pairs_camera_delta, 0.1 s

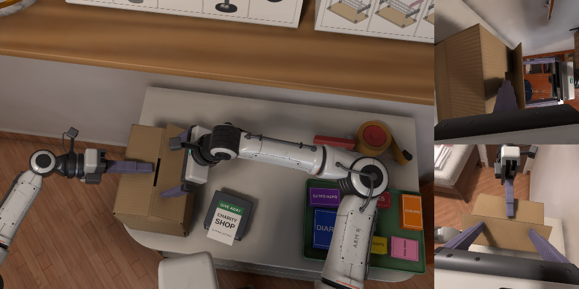R -121 63 1042, -53 27 80, 11 -92 38, 128. L -188 64 1079, 92 6 40, 39 -38 -84, 0. Base. Camera 1239, 1 -38 -92

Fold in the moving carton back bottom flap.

R: position x=-4 y=+8 z=+23 rotation rx=-0.2 ry=+0.1 rz=-0.2 grip=+1 | L: position x=-1 y=+3 z=+9 rotation rx=-0.5 ry=-1.1 rz=+0.2 | base forward=+0 left=+0 turn_left=+0.0
